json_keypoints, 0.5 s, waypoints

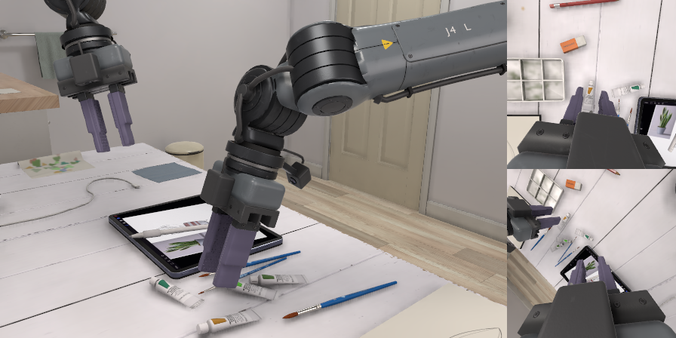R 470 -237 208, 6 34 -94, 56 -79 -25, 26. L 499 -33 83, 31 -15 -94, -43 -90 0, 32. Base. Camera 902 287 363, -80 -53 -29, -56 83 0
{"right": {"points": [462.3, -277.6, 320.7, 456.8, -218.6, 213.9, 482.3, -254.8, 202.4]}, "left": {"points": [461.7, -14.5, 195.6, 488.2, -55.8, 83.1, 510.6, -9.4, 83.2]}, "base": [0.0, 0.0, 0.000]}

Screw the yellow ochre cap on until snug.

{"right": {"points": [462.0, -277.5, 320.5, 456.5, -218.5, 213.6, 482.0, -254.7, 202.1]}, "left": {"points": [462.1, -15.2, 208.8, 488.1, -56.2, 96.1, 510.5, -9.8, 96.2]}, "base": [-0.1, 0.0, 0.000]}
